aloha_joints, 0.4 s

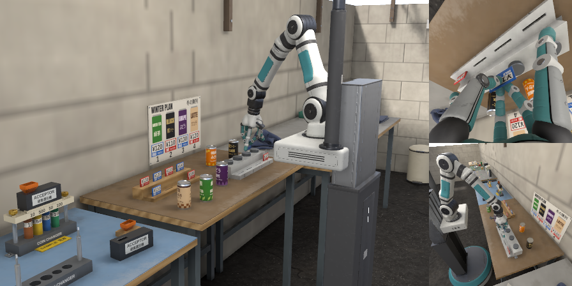R joints 21 15 128 0 26 -24, 485 -160 144, 18 -7 -98, 98 7 18, 2, tips 0 -8 145, 98 -32 142, 6 8 148, -6 8 148, -95 -31 143. Torso joints 712. Base. Camera -679 1888 656, 54 -81 -21, -83 -56 0
[0.362, 0.263, 2.230, 0.004, 0.453, -0.426, 0.01, 0.000, -0.008, 0.145, 0.098, -0.032, 0.142, 0.006, 0.008, 0.148, -0.006, 0.008, 0.148, -0.095, -0.031, 0.143, 0.712, 0.000, 0.000, 0.000]

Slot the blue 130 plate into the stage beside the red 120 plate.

[0.518, 0.383, 2.228, 0.079, 0.301, -0.646, 0.00, 0.000, 0.004, 0.139, 0.100, -0.032, 0.139, -0.004, -0.004, 0.139, 0.002, -0.003, 0.139, -0.099, -0.032, 0.140, 0.712, 0.000, 0.000, 0.000]
